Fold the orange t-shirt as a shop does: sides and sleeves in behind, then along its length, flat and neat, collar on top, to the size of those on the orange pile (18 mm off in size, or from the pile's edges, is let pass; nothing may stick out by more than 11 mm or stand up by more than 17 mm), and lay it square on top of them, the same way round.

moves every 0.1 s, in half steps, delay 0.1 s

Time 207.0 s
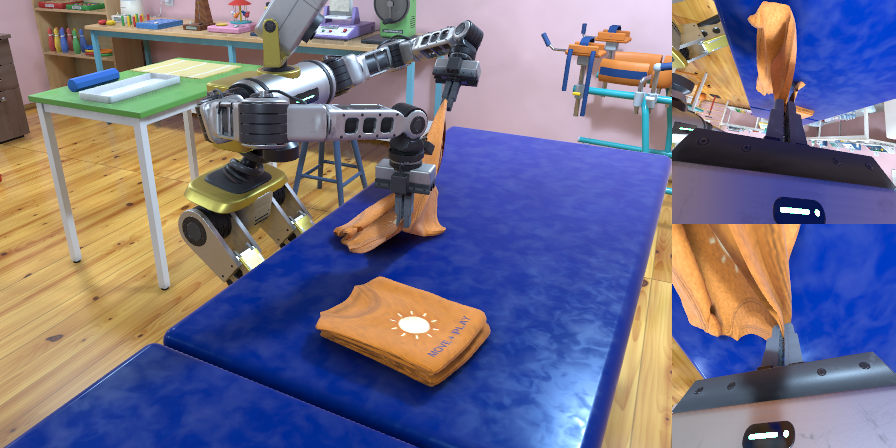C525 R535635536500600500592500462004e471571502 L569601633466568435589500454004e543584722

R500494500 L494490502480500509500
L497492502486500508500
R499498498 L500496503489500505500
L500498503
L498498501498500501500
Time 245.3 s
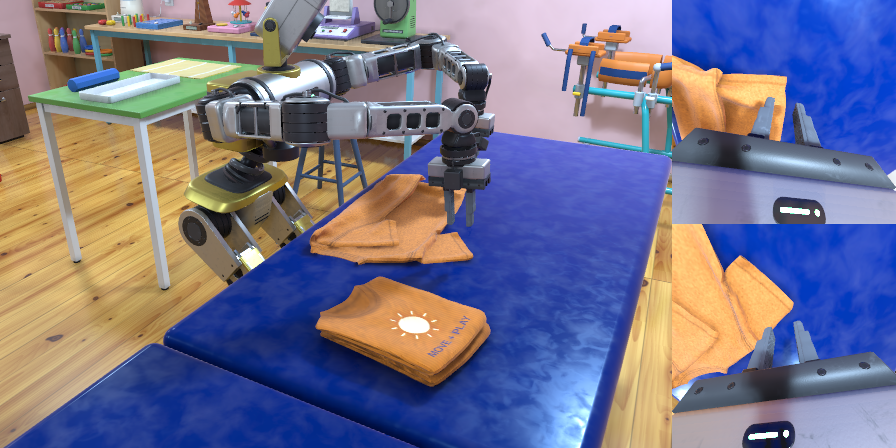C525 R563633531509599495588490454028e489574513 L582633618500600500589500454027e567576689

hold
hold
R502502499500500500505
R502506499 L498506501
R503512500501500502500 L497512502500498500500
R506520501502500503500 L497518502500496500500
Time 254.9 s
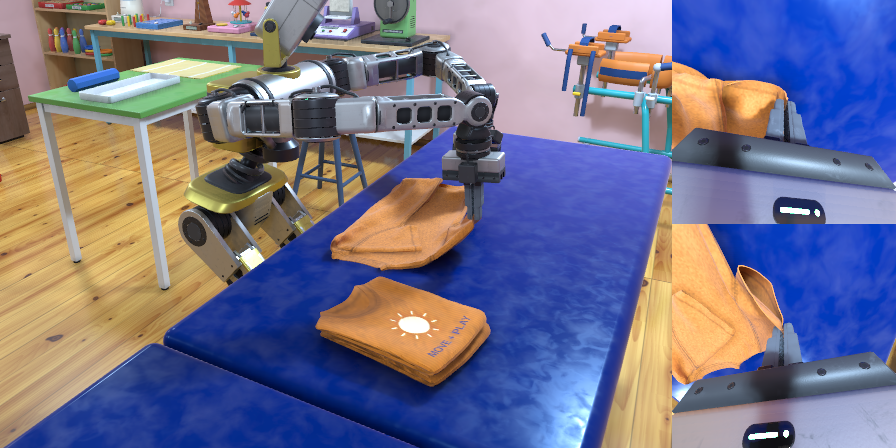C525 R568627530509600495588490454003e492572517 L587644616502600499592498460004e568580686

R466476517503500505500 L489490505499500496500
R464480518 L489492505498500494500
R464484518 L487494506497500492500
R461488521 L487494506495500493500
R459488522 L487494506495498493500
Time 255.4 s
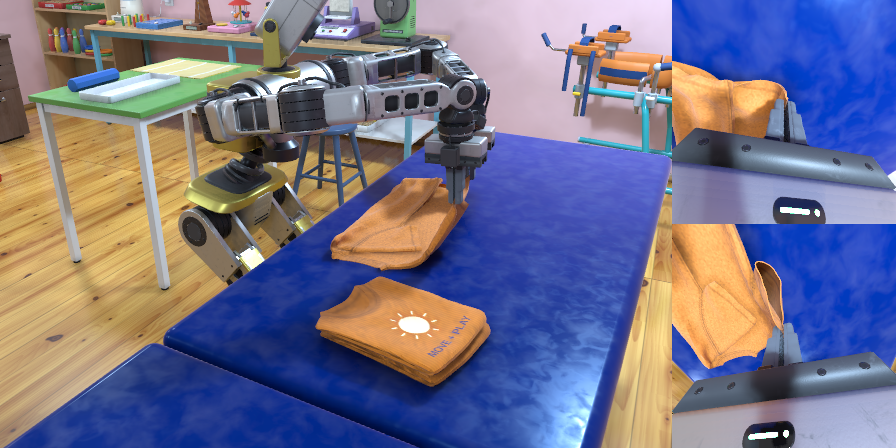C525 R558621535506600497588493454003e486568512 L584642618507600497591493460004e566579691

R459490522 L487494506497500492500
R459492522 L487496506497500492500
R458496520499500498500 L487498506495500493500
R459502522498500497500 L487500506495500493500
R461508521498500494500 L487502506497500492500
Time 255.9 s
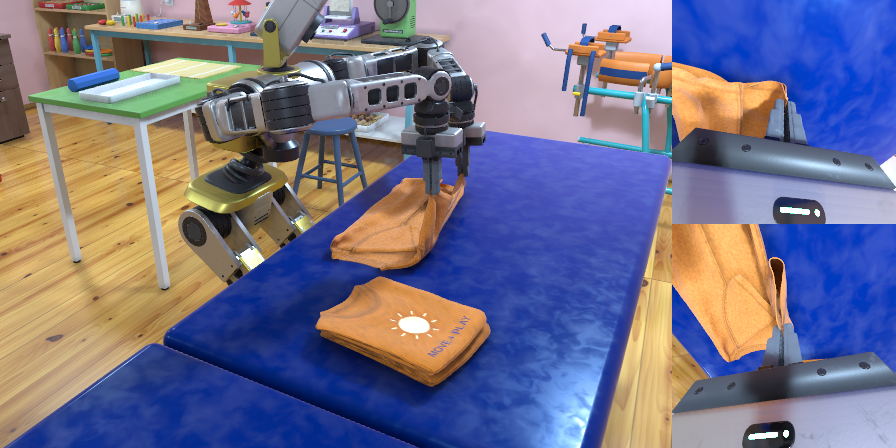C525 R547619541508600496588491454003e479566508 L580641620513599493591485461004e564580695

R461512521498500494500 L487504506497500492500
R461514521497500492500 L487506506497500492500
R462518519495500493500e477494489 L487508506495500493500
R466520517495500493500 L489508505495500493500
R466520517498500494500 L491506504497500492500
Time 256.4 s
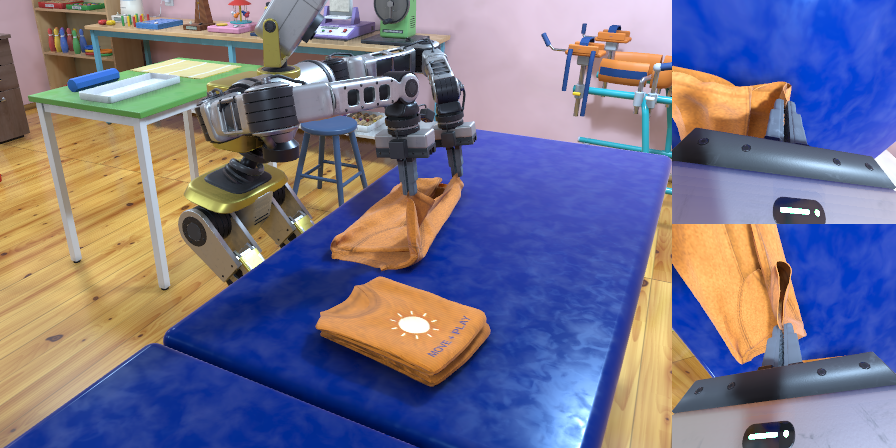C525 R537623546514599493587484454003e473566505 L577642621520597489590478461004e562581699

R467524516498500494500 L491506504497500492500
R470528516495500493500 L492508506497500492500
R472532515495500493500 L493510505495500493500
R473536514497500492500 L492510503495500493500
R476538512497500492500 L494510502497500492500
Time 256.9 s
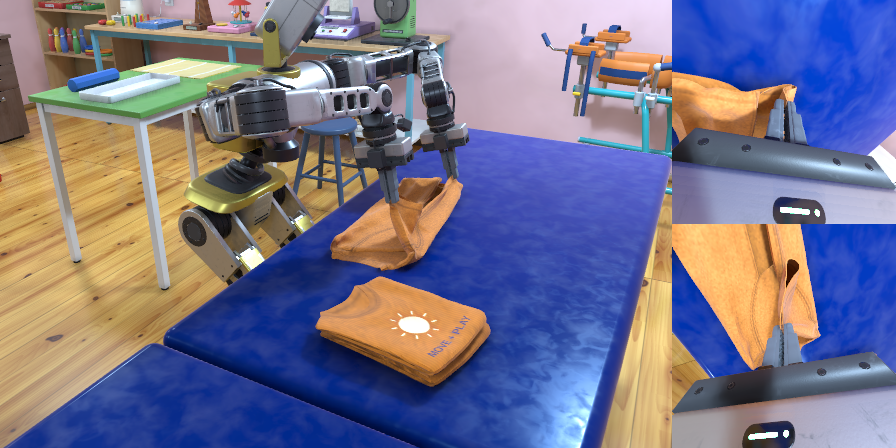C525 R529630550520597489586477455003e470568502 L575644622526595486588470462004e561582702

R483536510497500492500 L497508502497500492500
R486538508497500495500 L498508501497500492500
R489536505497500495500 L500508500498500494500
R491534504497500495500 L500508500497500495500
R492530503499500496500 L500506500497500495500
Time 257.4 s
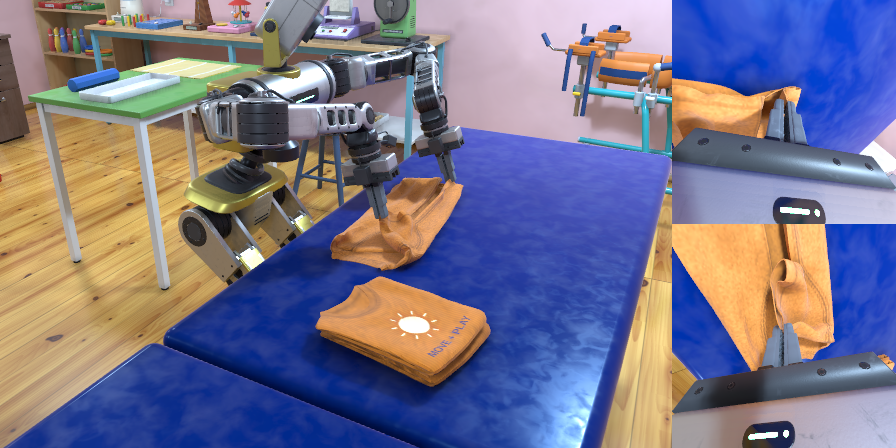C525 R524640553526596486585471455003e471572502 L574646623532593484586464463004e560584703

R495526503499500496500 L501504502497500495500
R498522501e504502502 L502502499499500496500
R498516501499500498500e505500504 L502502499499500496500
R500512500499500498500
hold
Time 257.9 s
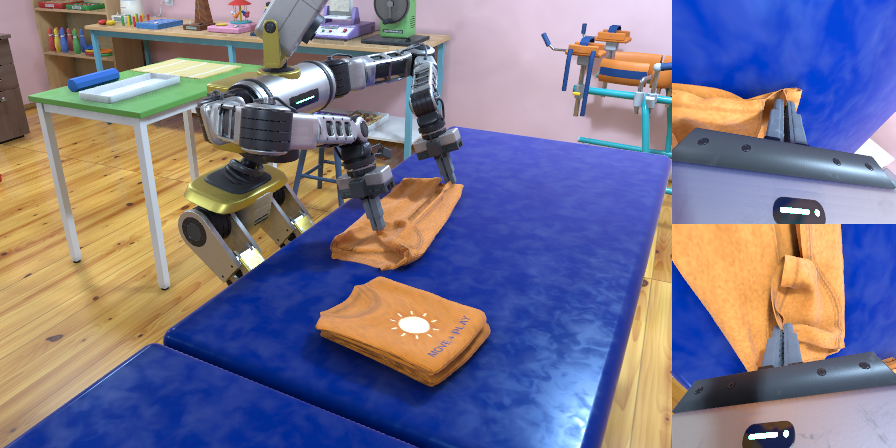C525 R523646553528595486584468456003e472574502 L575647623536591482584460464004e560585704

R500502500
hold
hold
R498500501 L498502501
R497500502 L498502501499500498500
R493502505 L498504501
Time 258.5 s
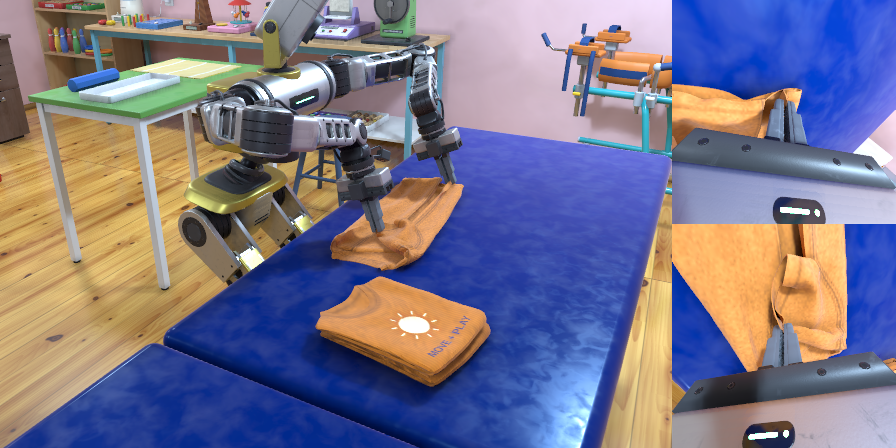C525 R523647554529595486584468456003e472575502 L574647623536591481584459464004e560585704

R493502505 L498504501498500497500
R492502506500500503500 L498504501
R493502507 L498504501499500498500
R495500506 L500504500499500498500
R495500503
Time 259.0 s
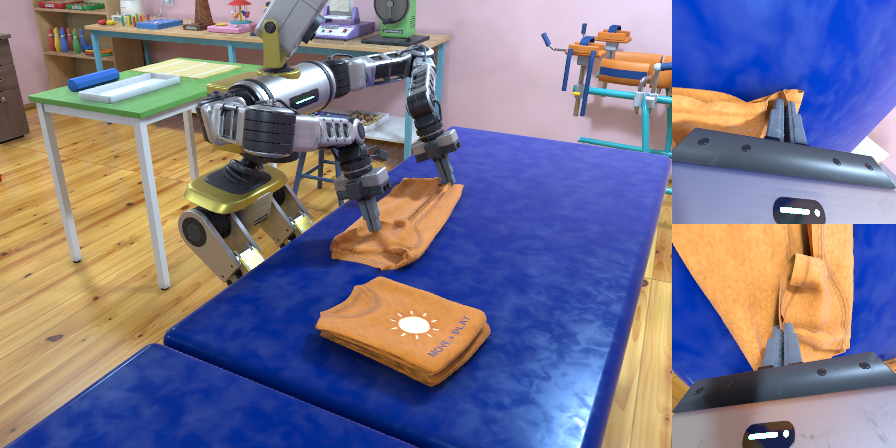C525 R521647555528595485584469456003e473575502 L574649623538590480583457465004e559586705

L500500500499500498500
hold
hold
R500500500501500502530 L500500500500500500524
hold
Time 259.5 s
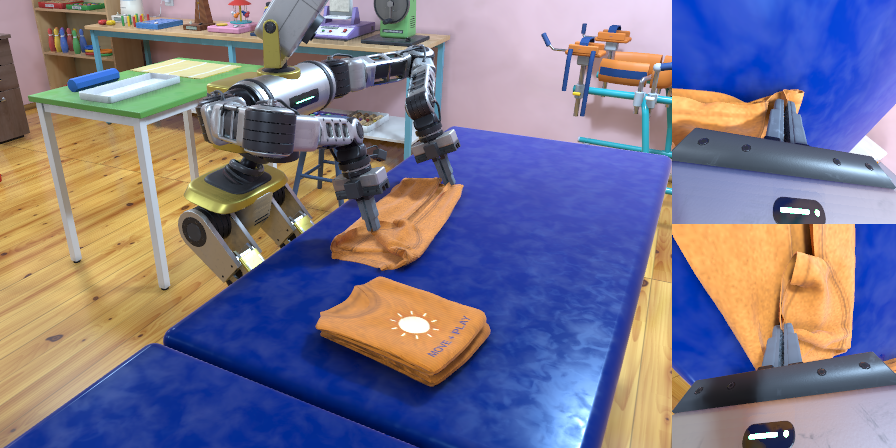C525 R521647555527595486584469456014e473575502 L574649623539590480583456465004e559586705

hold
hold
hold
hold
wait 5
R498498501 L498498501501500502500
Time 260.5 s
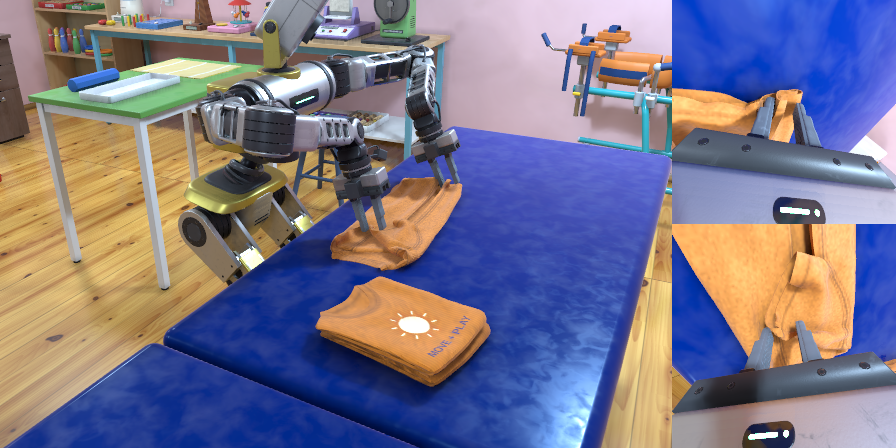C525 R521647555527595486584470456033e473575502 L574649623539590480583456465028e559586705

R497494502502500503500 L497494502502500503500
R493488505503500505500 L495490503503500505500e501486494
R493482505505500507500 L495486503505500507500
R492478503505500511500 L493480505505500511500
R492474503506500513500 L493476505506500513500
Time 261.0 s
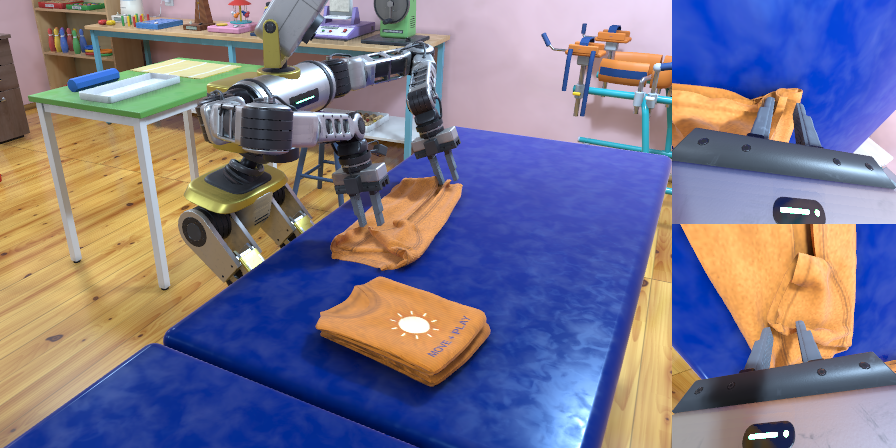C525 R519644556522597489586476455033e472573502 L573645624533593483585462463028e559583704

R494470502505500511500 L493472505508500514500
R493468497505500511500 L495468506509502516500
R494464495505500511500 L496464508510502517500
R493462493505500511500 L497460510510504517500
R491462491504500509500 L500458510510504517500
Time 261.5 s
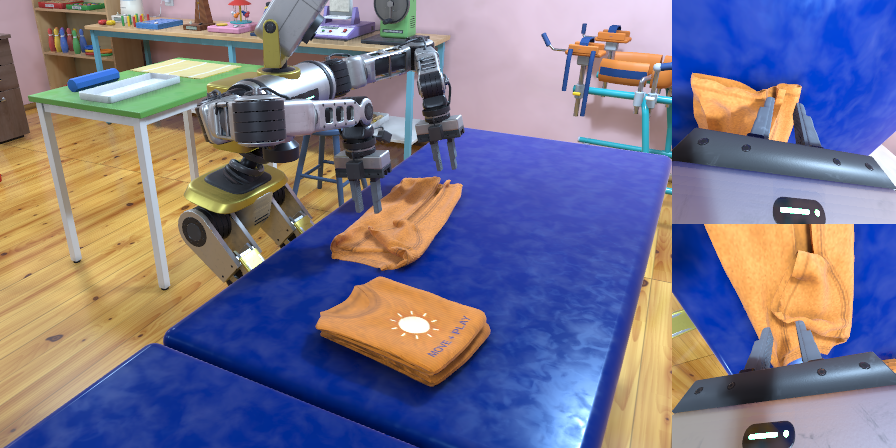C525 R517635556512599494588487454033e468569501 L571636626519598490589478459028e560579703

R490462490504500509500 L501458512510502517500
R491464487504500509500 L500460510508502514500
R491464484504500509500 L498466511506504513500
R492466481503500508500e479486495 L501468512505504511500
R492466479503500505500e477488495 L502470513505502511500
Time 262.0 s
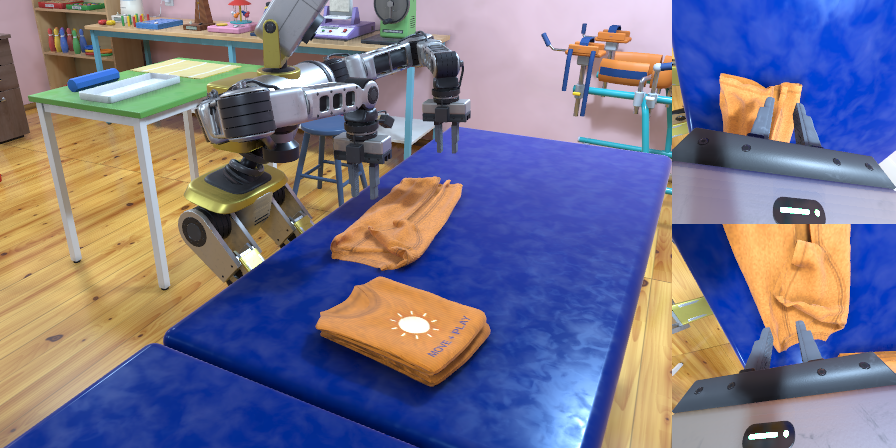C525 R515625552504600498588495454033e463566500 L571626629506600497589493456028e560576702

R494470477503500505500e477490495 L502474513506502508500
R494474477502500506500 L503478510505502507500
R494482482501500504500 L501484509503502505500
R496488488 L502490506502502503500
R500494493501500502500
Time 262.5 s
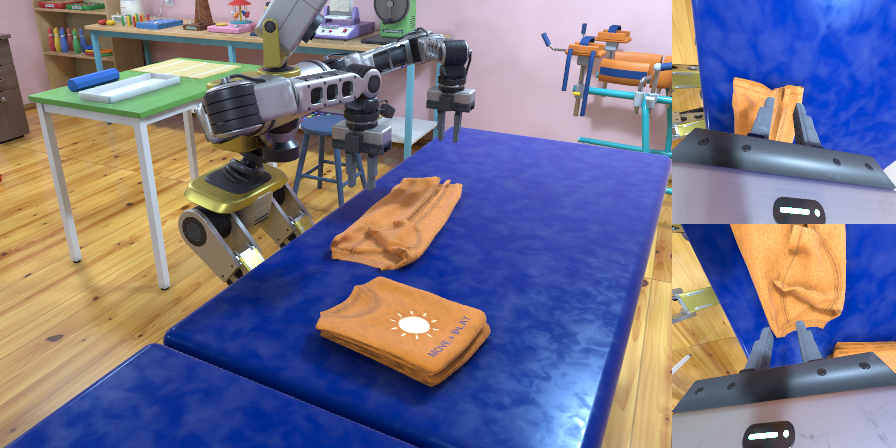C525 R513619547501600500589499454033e459565499 L572621631500600500589500454028e560575702

L501498502
R500500500
hold
R500500500500500500496 L500500500500500500496
R502502499500504500500 L500502500500504500500
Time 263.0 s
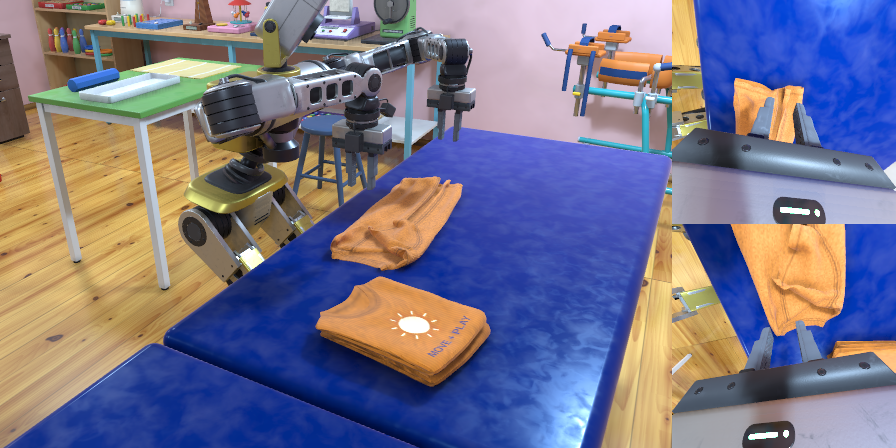C525 R513618547500600501589500454029e459565499 L572621632500600500589500454023e560575702

R505504497500508500496 L499502498500508500496
R507506493500512500500 L499502498500512500500
R509506491500518500496 L498502497500514500500
R511508492500522500500 L498504497500518500500
R513510491500526500500 L499506496500524500500
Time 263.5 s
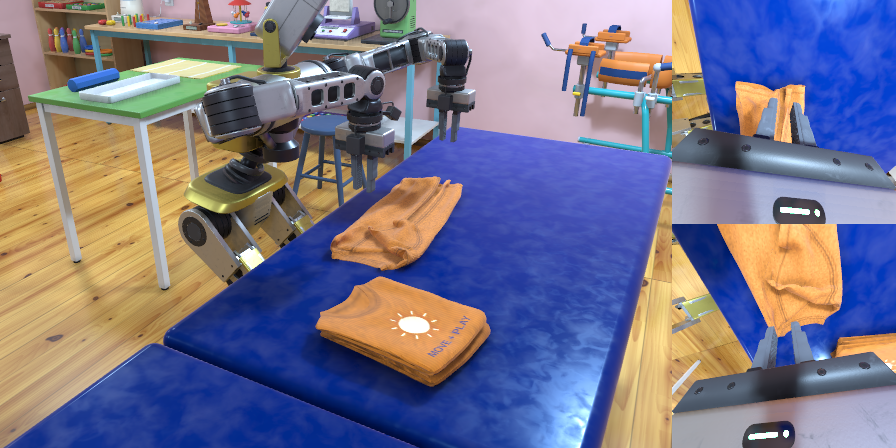C525 R515620545500600501582500442021e459565499 L572621631500600500583500444019e560575702

R515512490500530500500 L499506496500528500500
R515512487500532500500 L498506494500530500500
R515514487500532500500 L498508494500530500500
R515514487500534500500 L498510494500530500500
R516514488499534498500 L498510494500530500500e502498496
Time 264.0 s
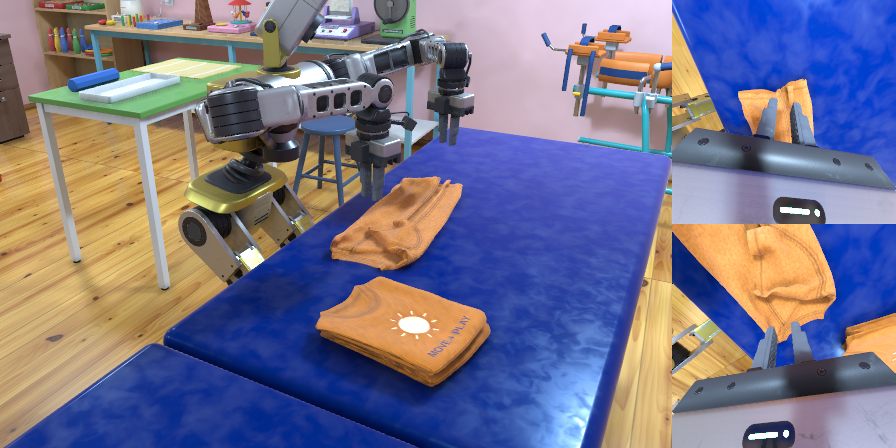C525 R519623542500600501561501421021e461567499 L571623630500600500565500424019e561576701

R516514488499534498500 L498510494500532500500e502496496
R515514490500534500500 L498510494500532500500
R514514488500534500500 L500512493500530500500
R514514488500534500500 L500512493498530501500
R513516491500534500500 L499512491498530501500
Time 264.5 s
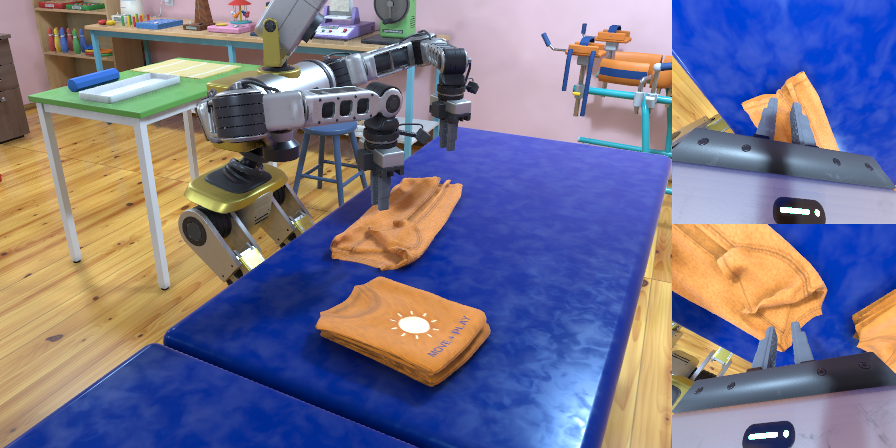C525 R523627538500600500533500406021e462567500 L571626628500600500540500408019e562576699

R513516491500534500500e508498504 L500512493500530500500
R513516491500532500500 L500512493500530500500
R513514491500528500500 L500512490500528500500
R511514492500526500500 L502514489500524500500
R510516490500524500500 L504516488500524500500
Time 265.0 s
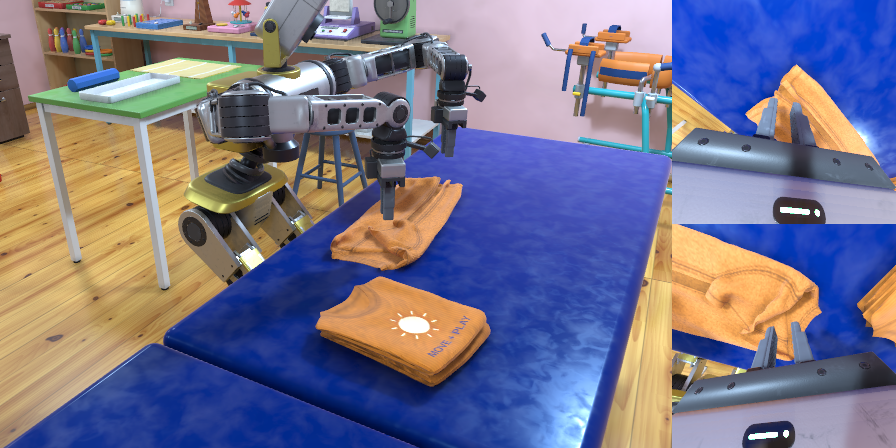C525 R527631536500600501506501400021e464568500 L571630625500600500515500401019e563577697

R511516492500524500500 L504518488500524500500
R511516492500524500500 L504518485500524500500e507498485
R511516492500526500500 L504520485500524500500
R510516493500526500500 L506520484500524500500
R510518493500524500500 L507520485500524500500
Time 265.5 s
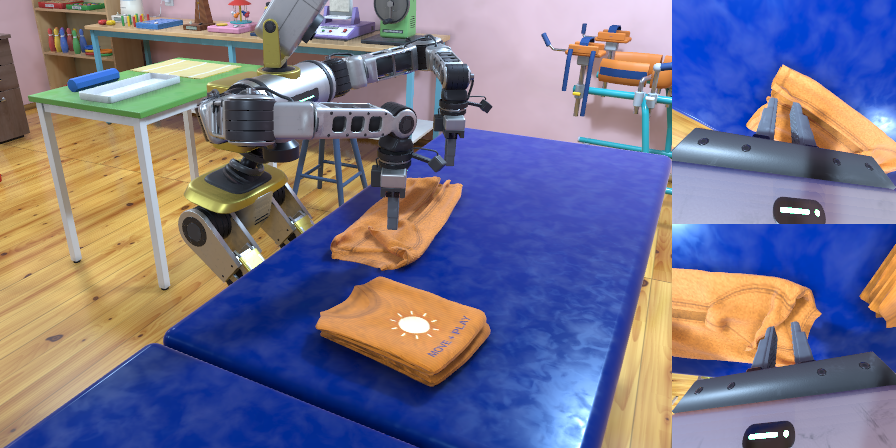C525 R530636534500600501482501402021e466570500 L572635622500600501492501400019e565578693

R510518493500524500500 L507520485499524498500
R510518493500524500500 L505522487499524498500
R508518494499524498500 L505522489500524500500
R507518493499524498500 L504520492500522500500
R508518494500522500500 L504520495500520500500
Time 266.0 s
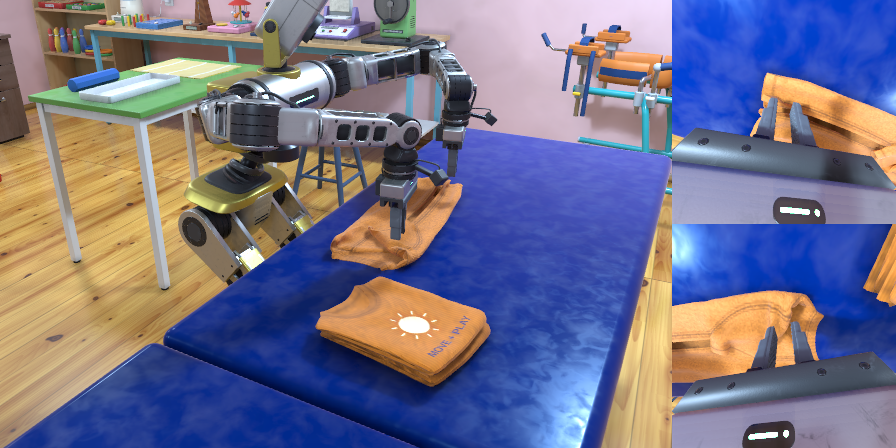C525 R532640532500600500461500408021e468572501 L573640618500600500470500404019e567580690

R508520494500516500500 L503518498500516500500
R507522495500508500500 L502518499
R507522495 L502518499
R507522495e511502505 L503520498
R507522495500500500500e507502503 L502520499
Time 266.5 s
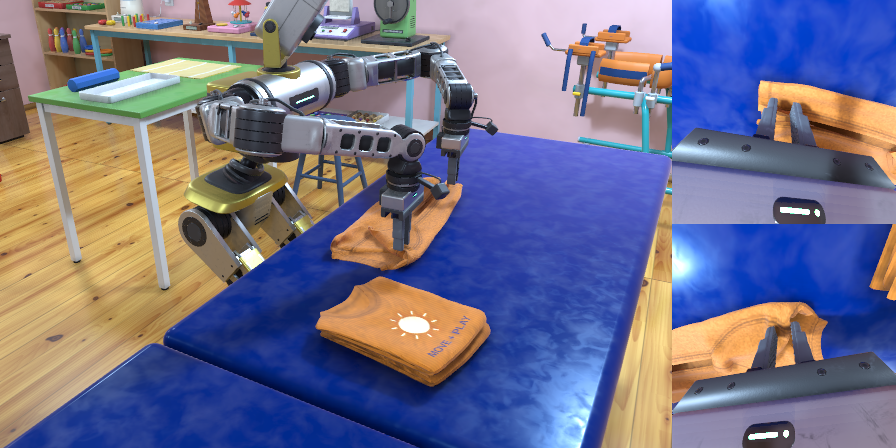C525 R534646531500600500454500411021e470574501 L574646618500600500464500407019e567582689

R507518495500500500497 L500518500
R505518497500500500509 L502518499
R505516497 L503518500
R503516498 L503516500
R503512498 L502514499
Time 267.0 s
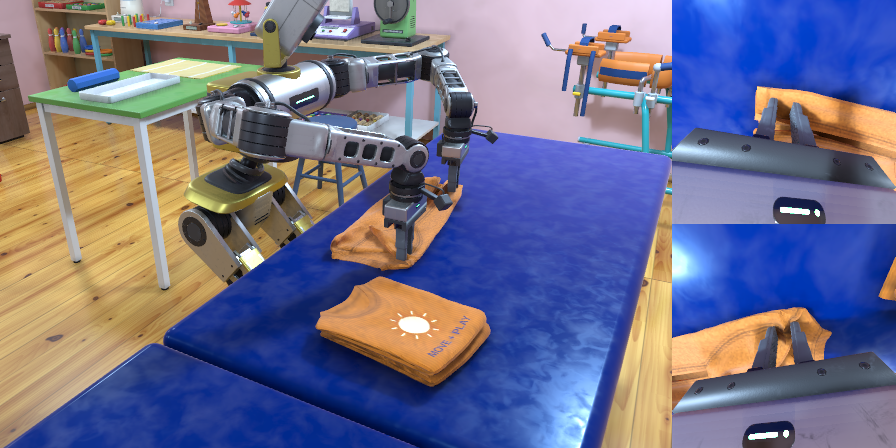C525 R535651530500600500454500411020e472576501 L575650618500600500464500407019e568584688

R503510498 L502512499
R503508498 L500510500
R503508498 L500508500
R502510499
L500508500
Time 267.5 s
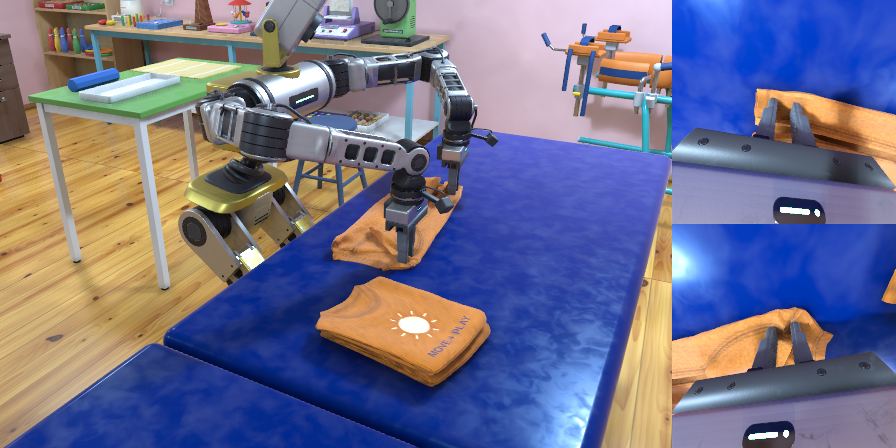C525 R536652529500600500454501411020e472576502 L575652618500600500464500407019e568585688

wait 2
R500506500 L500504500
R500500500 L500500500
R500494500 L500494500
R500488500 L500488500e498486501
R500480500 L500480500
R499476498 L497474500500502500500
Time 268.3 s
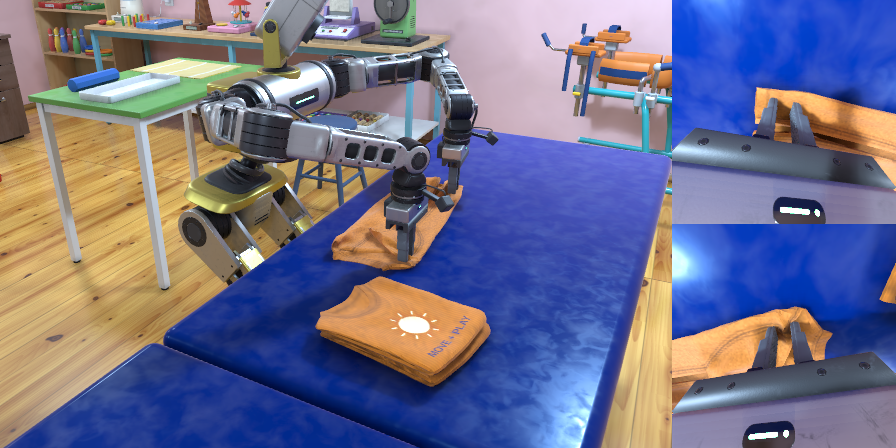C525 R536650529500600500454500411020e472576502 L575650618500600500464500407019e567583688

R497472500 L497472502
R492474503 L493474505
R480472509e485478496 L483472507500502500500
R464470515 L469470512500504500500
R451470520 L456470517500504500500
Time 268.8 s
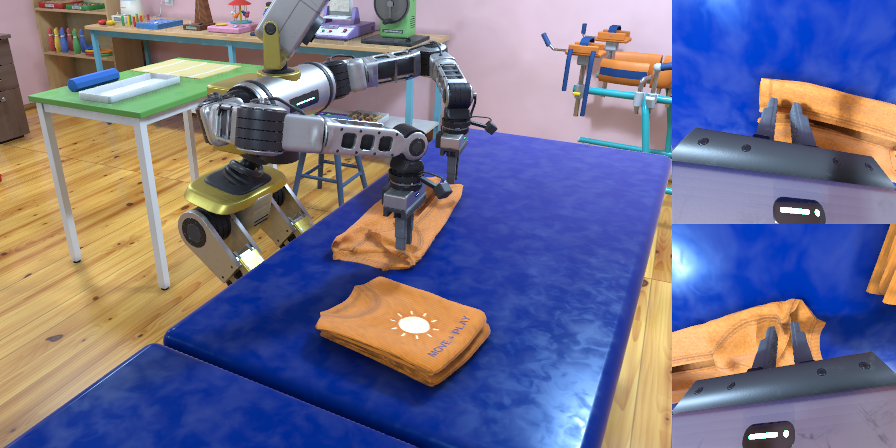C525 R533642531500600500454500411020e468571501 L572642619500600500462500407019e566579691

R441474524 L451474520500504500500
R440480526 L451482520500506500500
R442490526 L451490520
R443502523 L448500520501504502500
R445508522 L446508521501506502500
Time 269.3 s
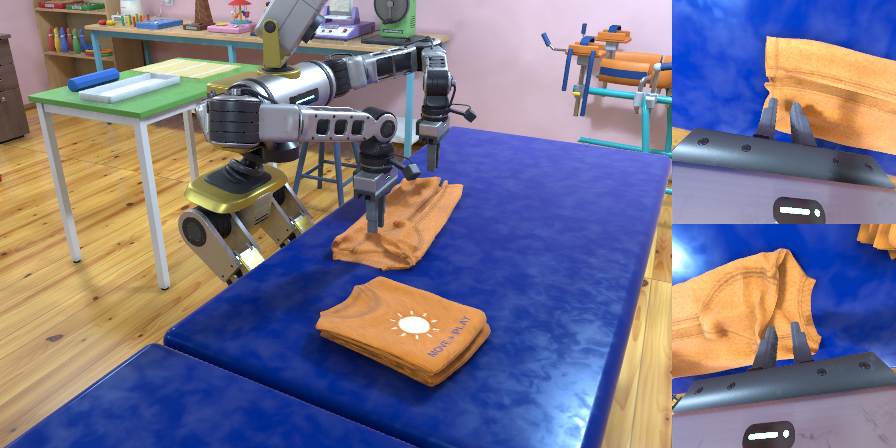C525 R518637537500600500454500411020e457570498 L559637624501600500458500409019e564579696

R446514521 L449516521
R449518521e477502495 L453518521500504500500
R459520519 L463520517500504500500
R469520515 L471520511500504500500
R478524511 L485522506
